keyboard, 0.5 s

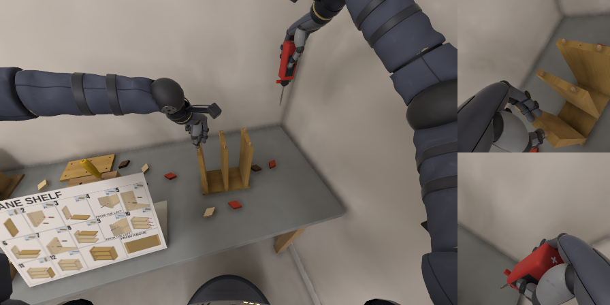R 198 187 572, 0 100 0, -25 -1 97, 34, tips 25 29 122, 23 79 125, 4 78 125, -12 65 120, -27 73 109. L -97 379 403, -3 99 -10, -26 -11 -96, 16, tips 14 -31 124, 24 -62 125, 6 -62 125, -10 -40 66, -21 -39 59. Base. Head 0 47. Camera 671, 0 73 68, 100 0 0

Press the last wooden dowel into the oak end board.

R> d1 r2 s6 x15 L> f22 w2 x1 thumb 2 -2 1
